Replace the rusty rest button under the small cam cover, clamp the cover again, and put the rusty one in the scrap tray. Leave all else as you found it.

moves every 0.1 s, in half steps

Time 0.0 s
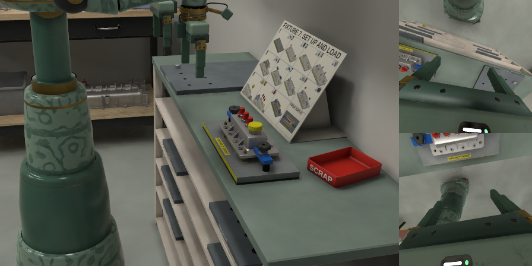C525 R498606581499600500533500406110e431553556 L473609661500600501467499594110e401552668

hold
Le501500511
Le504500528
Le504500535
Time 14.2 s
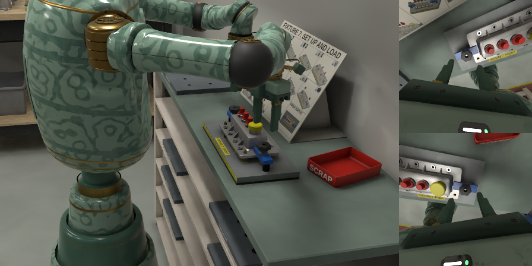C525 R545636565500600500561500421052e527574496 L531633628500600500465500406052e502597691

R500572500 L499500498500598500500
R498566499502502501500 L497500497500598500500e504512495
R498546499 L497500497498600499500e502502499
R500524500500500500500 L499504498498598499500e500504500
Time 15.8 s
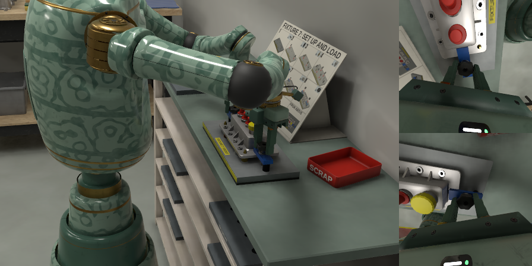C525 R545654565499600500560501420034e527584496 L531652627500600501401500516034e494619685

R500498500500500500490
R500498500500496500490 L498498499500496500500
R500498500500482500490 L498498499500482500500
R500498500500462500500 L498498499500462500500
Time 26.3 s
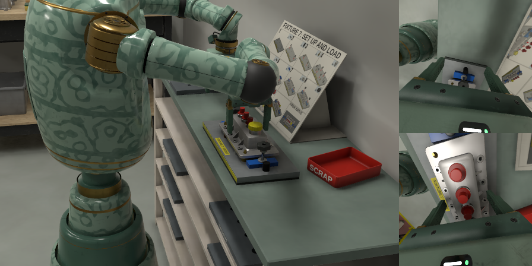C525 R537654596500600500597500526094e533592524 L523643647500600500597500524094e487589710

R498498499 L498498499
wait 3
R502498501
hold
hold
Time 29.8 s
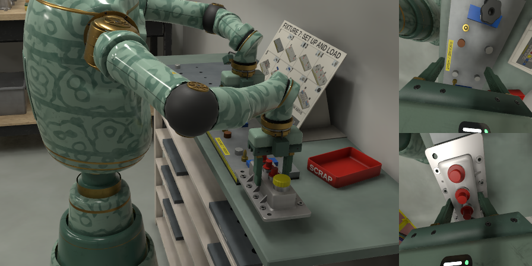C525 R549653522500600500597500526056e503585467 L533645599500600500597500524094e514592669

R556514517
R525504506
hold
L498498499
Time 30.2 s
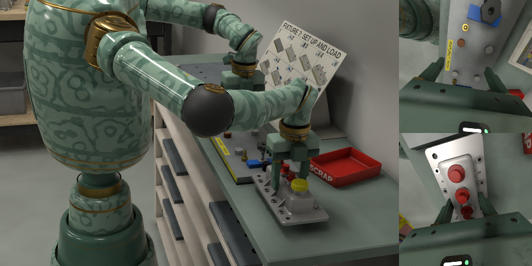C525 R556656524500600500597500526056e508588472 L533645599500600500597500524094e513592669

hold
R499494502
hold
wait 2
R498492501
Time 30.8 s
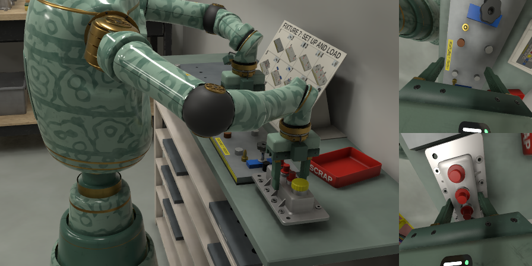C525 R557656524500600500597500526056e508588472 L533645599500600499597500524094e514592669

L498498501
hold
hold
L491498508
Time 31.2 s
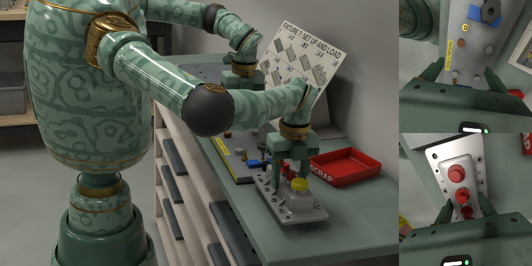C525 R557656524500600500597500526056e508587472 L533645599500600499597500524094e513592669

L483502516500500500460
L472518525500500500460
L465534531500500500460
L471548527500500500485
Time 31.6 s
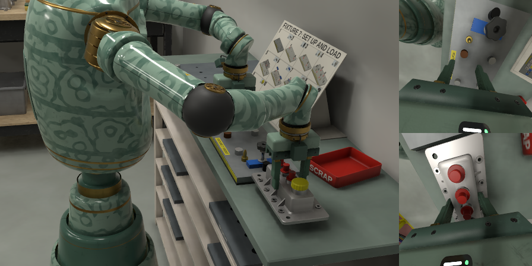C525 R556656524500600500597500526056e508587472 L527650605500600499597500524040e511595675

L482556518
L489556509502500501500
L495548503
L498528499
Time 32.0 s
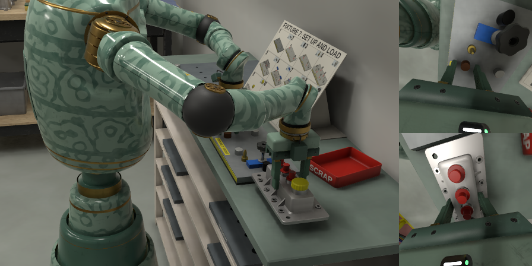C525 R556656524500600500597500526056e508587472 L525661606500600500597500524040e508602677

L498510499
L498500501
hold
hold
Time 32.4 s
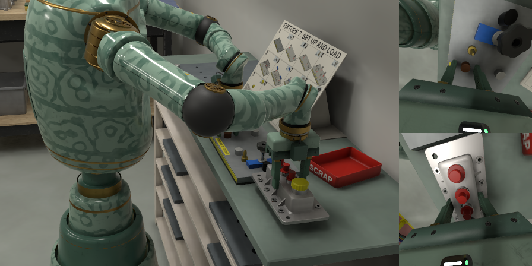C525 R557656524500600500597500526056e508587472 L525662606500600500597500524040e508603677

L500498500500500500460
hold
hold
hold
hold
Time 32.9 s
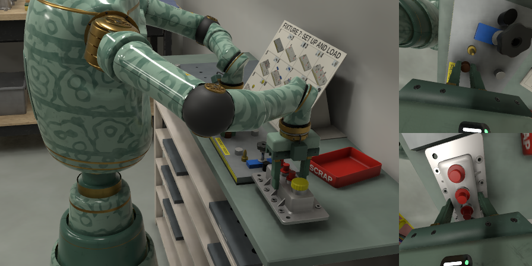C525 R556656524500600500597500526056e508587472 L525662606500600500597500524021e508603677

L498488499
L498478499e504494501
L498476499
L496478493
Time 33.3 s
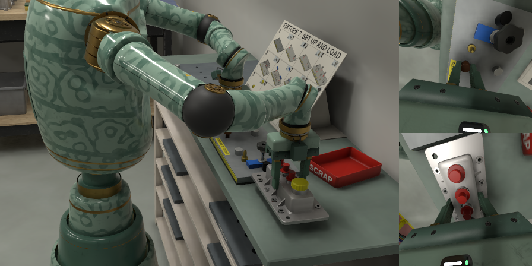C525 R557656524500600500597500526056e508588472 L525658606500600500597500524021e508602677

L490484470
L485494447
L481500438
L482500442
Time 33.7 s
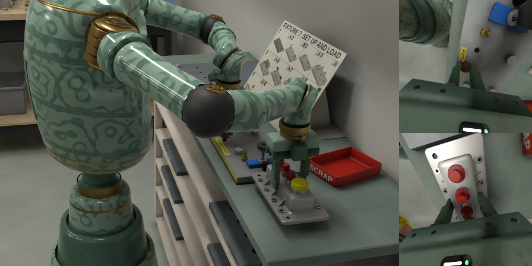C525 R557656524500600500597500526056e508588472 L522657595500600500597500524021e512600668

L488504463
L494510486
L497510497
hold
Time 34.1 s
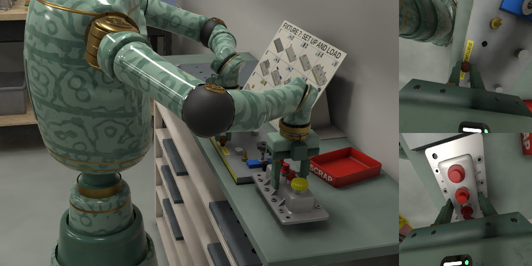C525 R556656524500600500597500526056e508588472 L521659591500600500597500524021e512602663

hold
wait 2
L499500502501500498523
hold
L498500501500500500500
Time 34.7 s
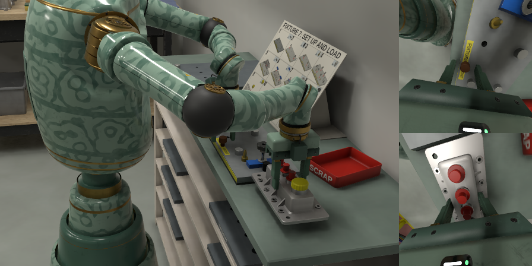C525 R556656524500600500597500526056e508588472 L521659591500600500597499524044e512602663

hold
L498492499
L500480500
L499462504
